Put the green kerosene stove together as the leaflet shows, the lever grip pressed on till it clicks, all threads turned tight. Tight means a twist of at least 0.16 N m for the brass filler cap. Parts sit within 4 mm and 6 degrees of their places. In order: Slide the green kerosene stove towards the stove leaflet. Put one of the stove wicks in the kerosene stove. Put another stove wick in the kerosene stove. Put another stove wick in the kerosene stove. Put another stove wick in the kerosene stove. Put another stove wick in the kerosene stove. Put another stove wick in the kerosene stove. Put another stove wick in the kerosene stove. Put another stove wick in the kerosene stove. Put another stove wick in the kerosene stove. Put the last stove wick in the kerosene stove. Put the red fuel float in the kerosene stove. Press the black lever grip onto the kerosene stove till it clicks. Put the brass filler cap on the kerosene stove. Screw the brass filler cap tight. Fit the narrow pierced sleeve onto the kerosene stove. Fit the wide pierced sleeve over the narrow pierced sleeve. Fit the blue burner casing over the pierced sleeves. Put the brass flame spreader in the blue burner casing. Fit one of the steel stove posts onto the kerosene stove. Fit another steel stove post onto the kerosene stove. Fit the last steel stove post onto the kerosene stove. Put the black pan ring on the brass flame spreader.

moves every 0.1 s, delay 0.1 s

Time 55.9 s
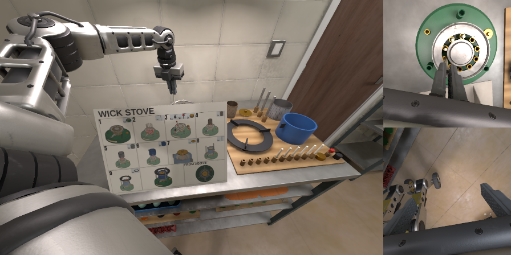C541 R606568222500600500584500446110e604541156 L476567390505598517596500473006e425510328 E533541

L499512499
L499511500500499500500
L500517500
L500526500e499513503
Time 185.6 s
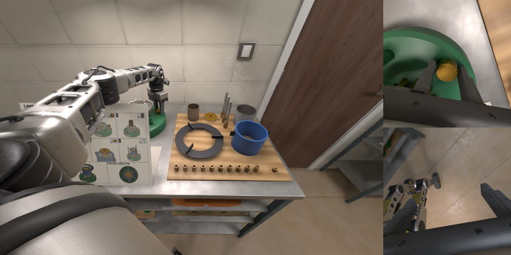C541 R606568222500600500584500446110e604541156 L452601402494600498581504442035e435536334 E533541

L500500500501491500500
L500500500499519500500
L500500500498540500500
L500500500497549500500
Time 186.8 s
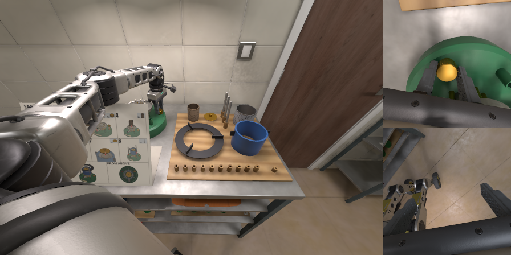C541 R606568222500600500584500446110e604541156 L452601402494600498468496405033e435536334 E533541

hold
L500500500499510499500
L500500500499518499500
L500500500499514500500
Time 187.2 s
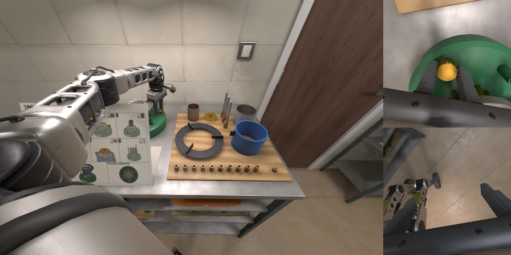C541 R606568222500600500584500446110e604541156 L452601402494600499459496409033e435536334 E533541

hold
L500500500499502500500
hold
hold
L500500500499501500510
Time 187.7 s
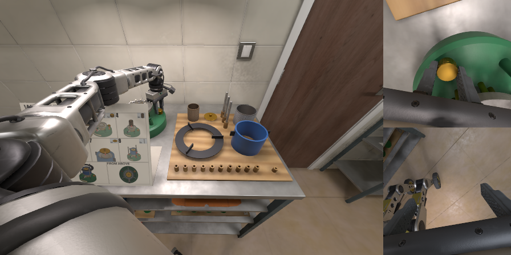C541 R606568222500600500584500446110e604541156 L452601402494600499452496412033e434536334 E533541

L500500500500497500506
L500500500501478501500
L500500499502457501500
L500500499503446501500
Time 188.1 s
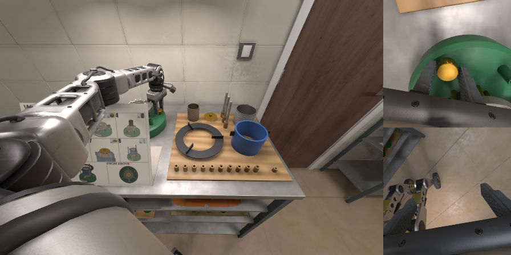C541 R606568222500600500584500446110e604541156 L452601402494600499472497404039e435536334 E533541

L500500500503443501500
L500500500503443501500
L500501500504444501500
L500501500504444501500
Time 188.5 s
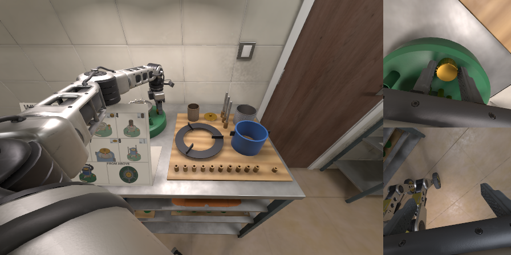C541 R606568222500600500584500446110e604541156 L452601401494600498552501414039e435536334 E533541

L500500500503447501481e501497500
L500500500502466500500
L500499500501491500500
L500499500499519500500
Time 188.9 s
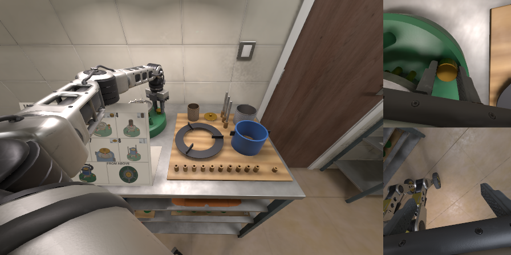C541 R606567222500600500584500446110e604541156 L452601401494600498591504459033e435536334 E533541

L500499500498540500500
L500500500497550500500
L500500500497551500500
L501500501497551500500
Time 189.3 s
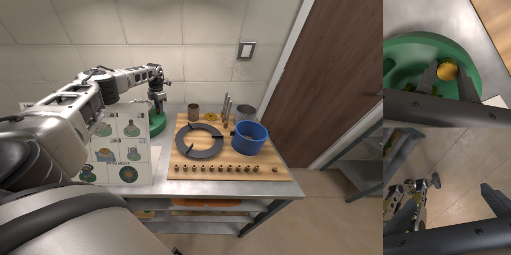C541 R606567222500600500584500446110e604541156 L452601401494600498556501417034e435536334 E533541

L501500501498552499500
L500500500497552499500
L498500500497548499500
L499500500498531499500
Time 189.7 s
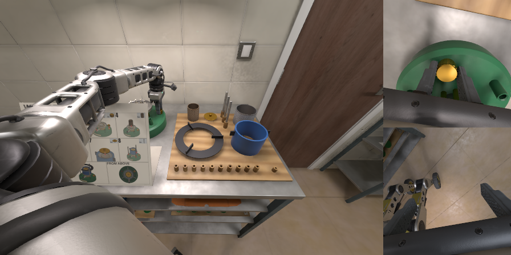C541 R606567222500600500584500446110e604541156 L452601402494600499485498401034e435536334 E533541

hold
L499500501499503500500
hold
hold
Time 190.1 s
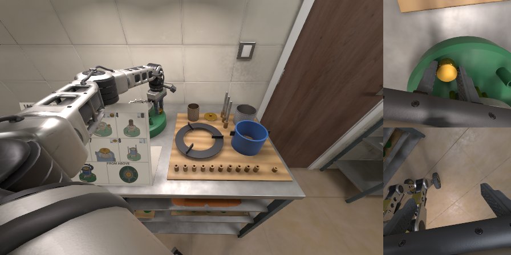C541 R606567222500600500584500446110e604541156 L452600402494600499467497406033e434536334 E533541

L499500500499509500500
L499500500499517500500
L500500500499514500500
hold
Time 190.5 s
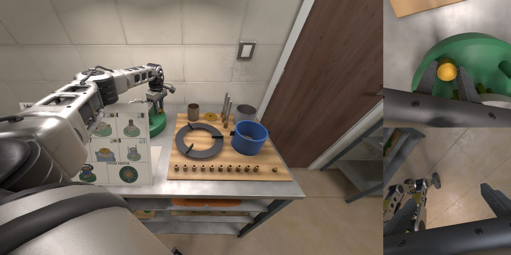C541 R606567222500600500584500446110e604541156 L452600402494600499454496411033e434536334 E533541

hold
L501500500499502500510
L501500499499502500506
hold
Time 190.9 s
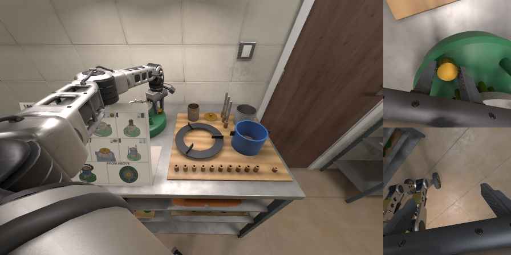C541 R606567222500600500584500446110e604541156 L452600402494600499451496413043e434536334 E533541

hold
L499499500
L500490500
L501479499500499500500
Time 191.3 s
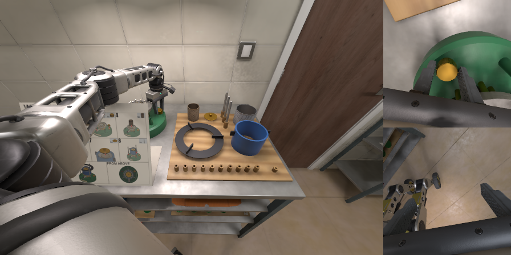C541 R606567222500600500584500446110e604541156 L452600401494600498451496413039e435536334 E533541

L504472496500496499500
L507470492499492498540
L511469488499488497540
L514468485499485497534
